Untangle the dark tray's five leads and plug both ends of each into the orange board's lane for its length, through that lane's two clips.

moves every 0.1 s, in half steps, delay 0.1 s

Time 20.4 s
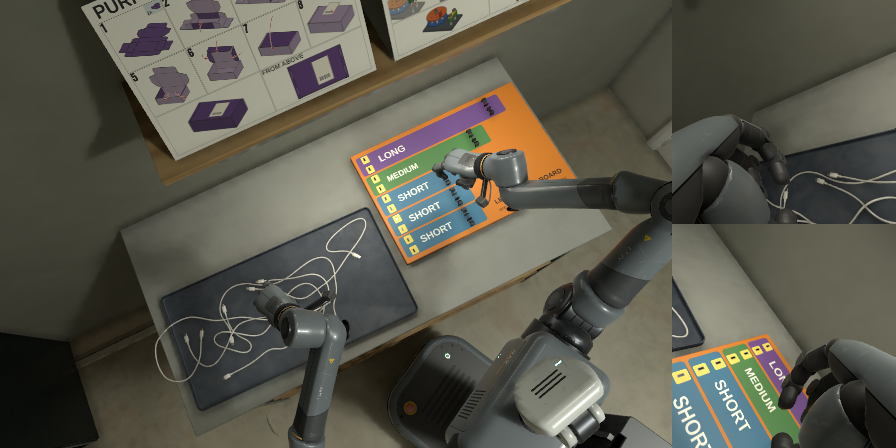C572 R558823389500600500420500559010t517528608i526564609m506544575r487540567e642726336 L452808305500600500580500440010t518472608i526436609m506456575r487460566e472802208

R452516476495492503500e513552542
R446514475495492505500e512560546
R444512474494492507500
R442508474494492509500
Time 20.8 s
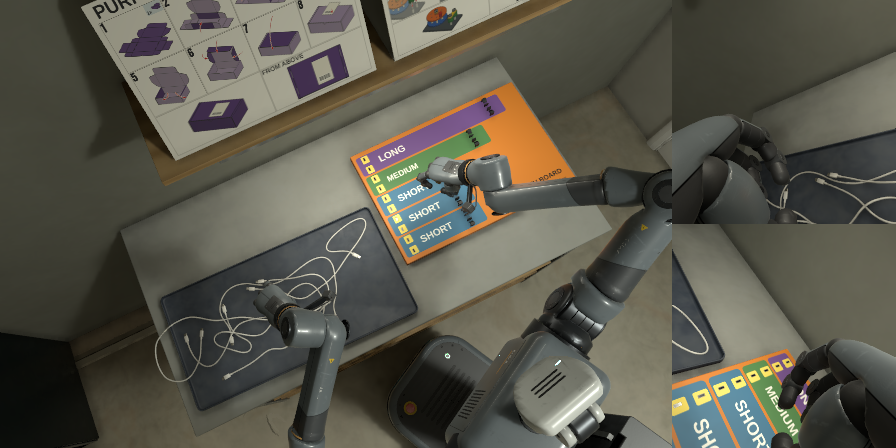C572 R548827384498600495416501554010t517528608i526564609m506544575r487540567e644736346 L452808305500600500580500440010t518472608i526436609m506456575r487460566e472802208

R442502474493494511500
R445496479493496513500
R449492482491500512500e505598530
R456488487491504512500e503610523
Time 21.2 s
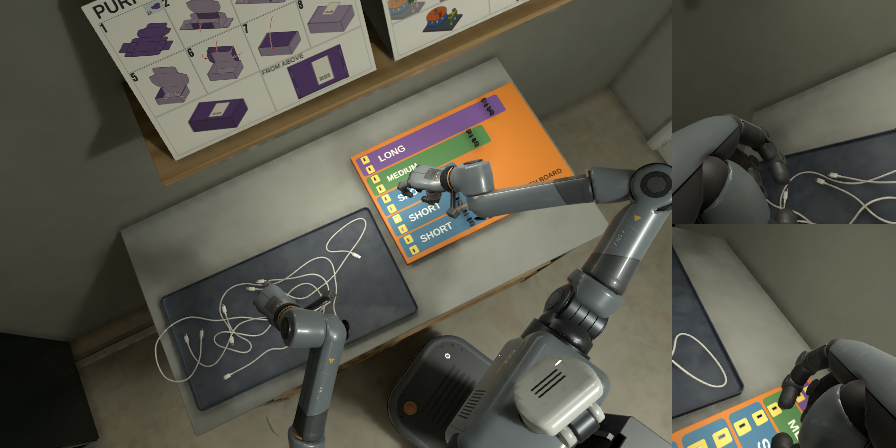C572 R535828379490599490414497551010t517528608i526564609m506544575r487540567e646754355 L452808305500600500580500440010t518472608i526436609m506456575r487460566e472802208

R467484498490506514500e504612511
R476482505489508514500e506606501
R487486511487512513500e499606494
R496488518487514511500e495604486
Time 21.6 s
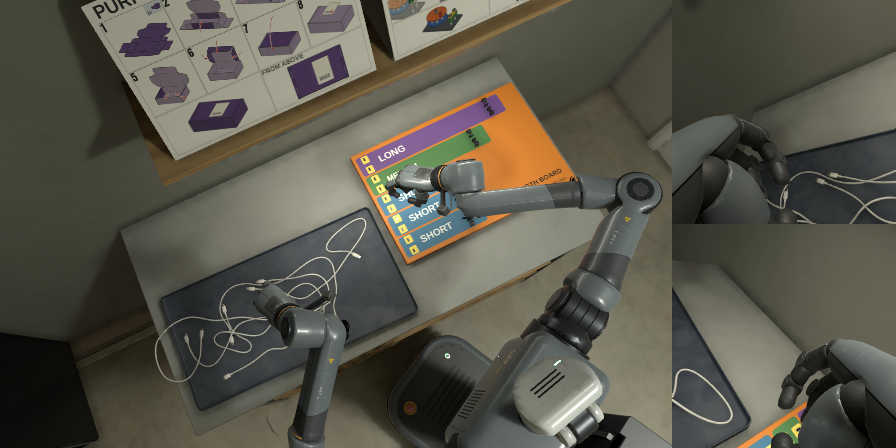C572 R527825377480596482417493555010t517528608i526564609m506544575r487540567e647778358 L452808305500600500580500440010t518472608i526436609m506456575r487460566e472802209

R505492522488514509500e494594480
R513498524486514509500e496586474
R519504525484516507500e494578472
R521508524485516505500e492568471
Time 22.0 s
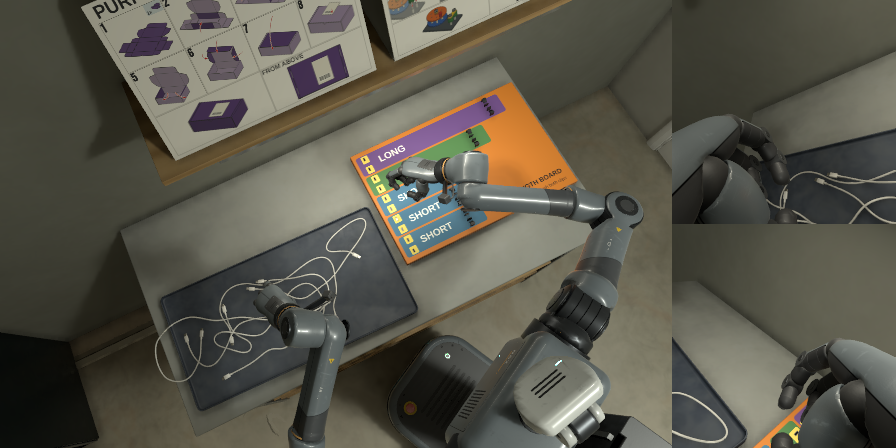C572 R527823382470592475423493564010t517528608i526564609m506544575r487540567e646799353 L452809305500600500580500440010t518472608i526436609m506456575r487460566e472802208

R524508520487512503500e494558472
R523510518489510504500e494546474
R520510513491510502500e495536478
R514508510494508501500e496526483
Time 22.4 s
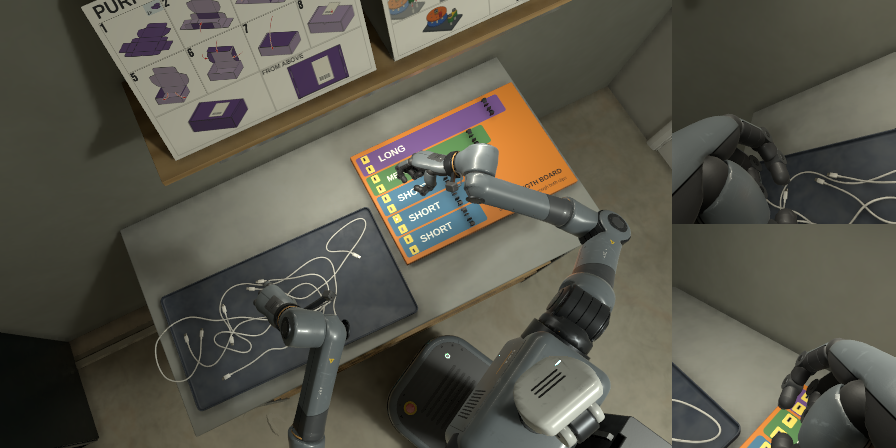C572 R532825386465588469430497571010t517528608i526564609m506544575r487540567e645813347 L452808305500600500580500440010t518472608i526436609m506456575r487460566e472802208

R509506504e496514491
R503502503498502500500
hold
hold
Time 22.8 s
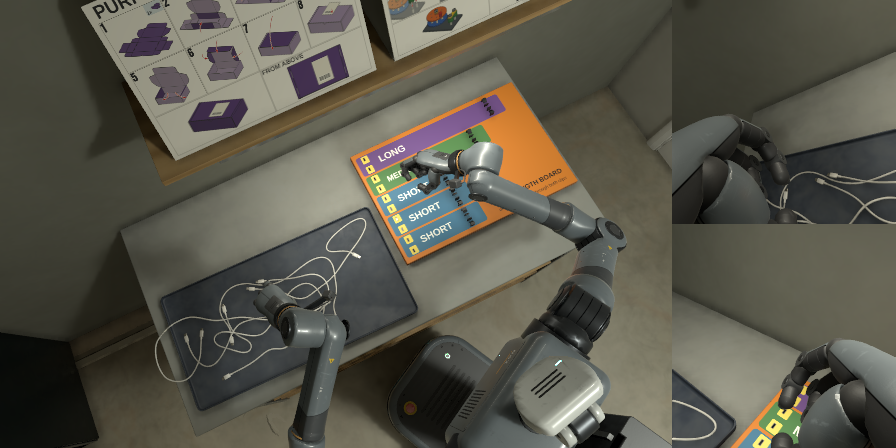C572 R535827387463587467433500575010t517528608i526564609m506544575r487540567e644816345 L452808305500600500580500440010t518472608i526436609m506456575r487460566e472802208

hold
L484520508498508500500t500504500i501496500
L463542518497518497500t500510501i501490500
R500500500 L446564528497524495500t500510500i501490500
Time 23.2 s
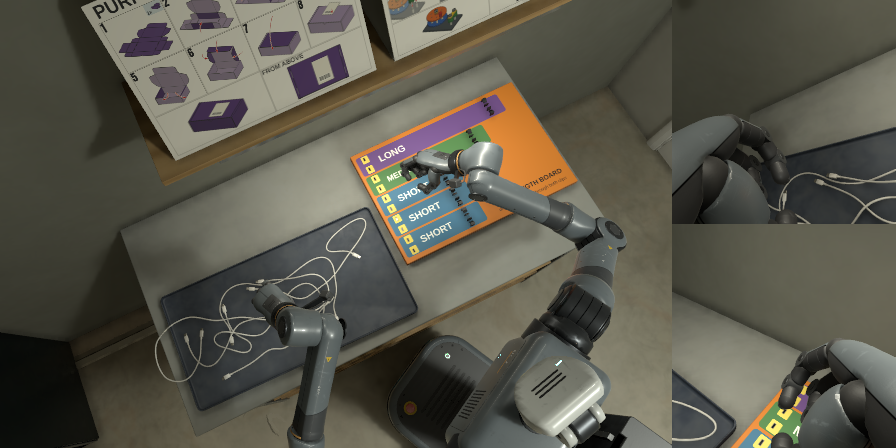C572 R535826387463587467434500575010t517528608i526564609m506544575r487540567e644816345 L449811306500600499577499436013t517474608i526434609m506456575r487460566e472802208

L434576534495530495500
L430582535495532497500
L430582537495532497500
L428584536495534497500
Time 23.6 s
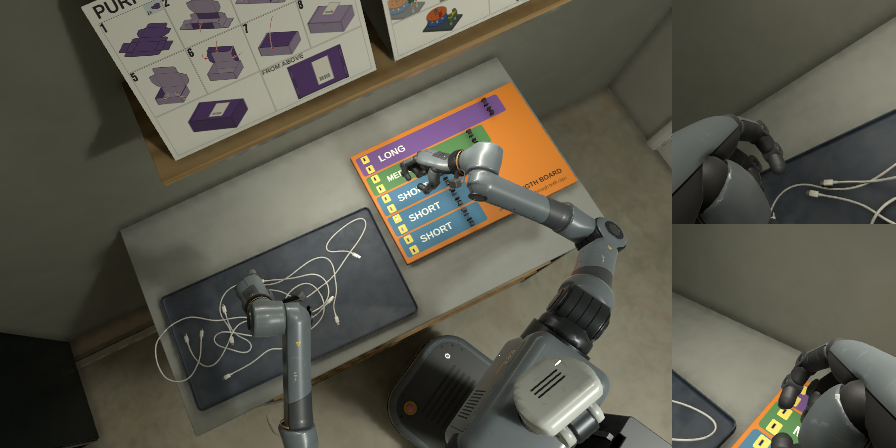C572 R534827387463587467434500575010t517528608i526564609m506544575r487540567e644816345 L435828313504600494561493421026t517483608i527425609m506456575r487460566e472803212

L430582537497534497500
L434582534497532497500
L441578531495530497500
L458572523498520500500
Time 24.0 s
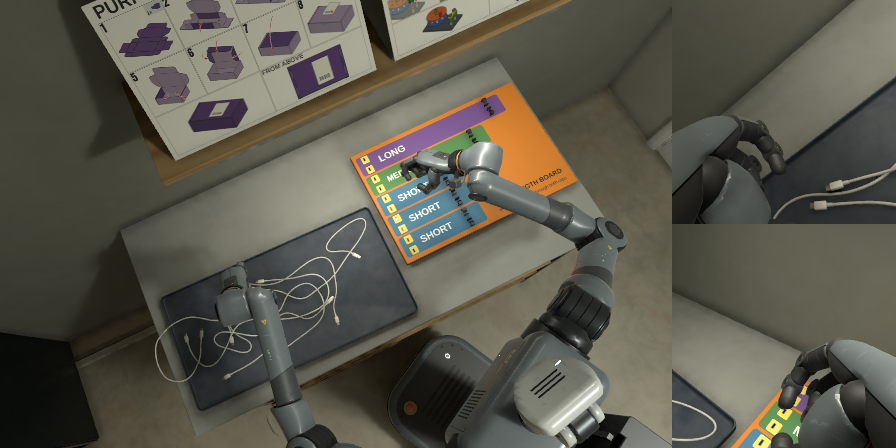C572 R534827387463587467434500575010t517528608i526564609m506544575r487540567e644816345 L421846320505599488539487409026t517483608i527425609m506456575r487460566e473802225

L476566513500508502500
L491560504
L498548501
L498530500
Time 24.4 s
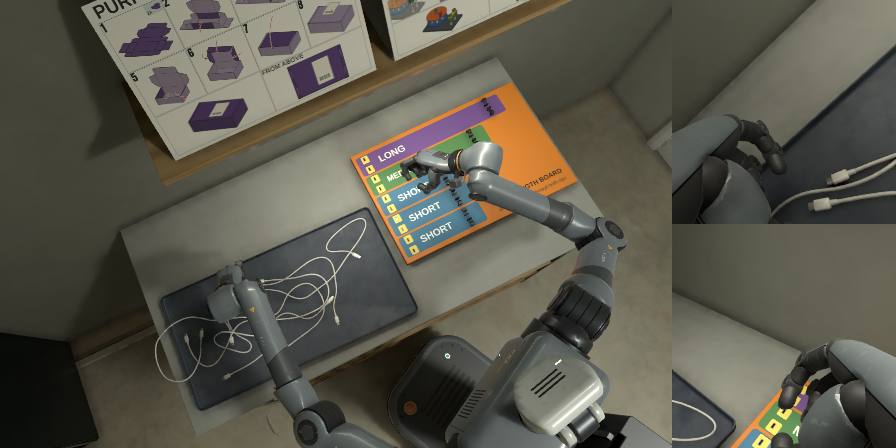C572 R535827387463587467434500575010t517528608i526564609m506544575r487540567e644816345 L416860323505599487533486407026t517483608i527425609m506456575r487460566e477800238

L498510500
hold
hold
L502516499
